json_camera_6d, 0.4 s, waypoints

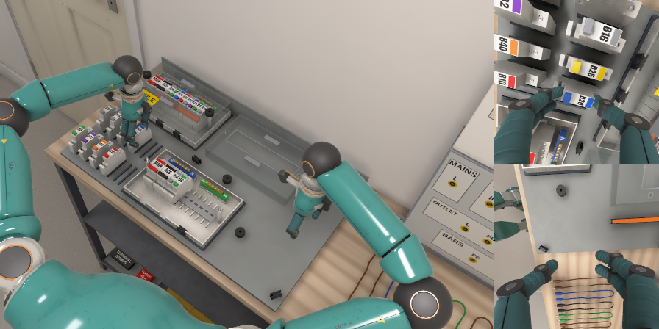R 127 131 1082, -5 59 81, 60 -63 50, 55, tips 0 -37 146, 12 36 147, -12 36 147. L -306 -92 1358, -6 60 80, 39 -73 57, 44, tips 0 29 146, 12 -25 147, -12 -39 147. Base. Camera 1126, 6 -59 -80
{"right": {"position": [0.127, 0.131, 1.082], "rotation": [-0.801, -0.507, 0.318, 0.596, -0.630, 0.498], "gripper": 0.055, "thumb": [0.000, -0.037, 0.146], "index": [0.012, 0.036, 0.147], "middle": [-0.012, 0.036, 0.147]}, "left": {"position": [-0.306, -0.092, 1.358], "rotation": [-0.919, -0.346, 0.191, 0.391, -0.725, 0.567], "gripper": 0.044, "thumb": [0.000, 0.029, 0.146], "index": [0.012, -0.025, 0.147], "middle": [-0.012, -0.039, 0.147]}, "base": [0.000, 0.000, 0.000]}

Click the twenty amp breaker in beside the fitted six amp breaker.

{"right": {"position": [0.127, 0.131, 1.082], "rotation": [-0.801, -0.507, 0.318, 0.596, -0.630, 0.498], "gripper": 0.056, "thumb": [0.000, -0.036, 0.145], "index": [0.012, 0.036, 0.147], "middle": [-0.012, 0.036, 0.147]}, "left": {"position": [-0.302, -0.104, 1.338], "rotation": [-0.919, -0.345, 0.191, 0.391, -0.726, 0.566], "gripper": 0.029, "thumb": [0.000, 0.016, 0.142], "index": [0.012, -0.004, 0.140], "middle": [-0.012, -0.039, 0.147]}, "base": [0.000, 0.000, 0.000]}
